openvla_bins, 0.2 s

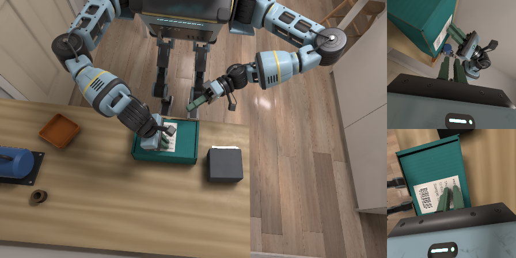R -100 53 835, 32 43 84, -7 90 -43, 10. L -12 -76 839, -83 55 -10, 5 -10 -99, 12. Base. Camera 888, 8 -40 -92

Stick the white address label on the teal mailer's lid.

130 114 129 128 128 128 23 156 121 112 128 128 128 28 128 128 128
